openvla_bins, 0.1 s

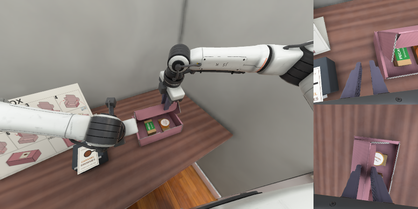R 41 4 522, -9 53 85, 33 82 -47, 24. L -147 124 474, -13 26 96, 94 -26 20, 20. Base. Head -13 43. Camera 540, 0 -73 -68

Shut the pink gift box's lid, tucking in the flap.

130 134 129 137 126 131 45 115 124 125 123 139 116 40 128 128 128 128 128
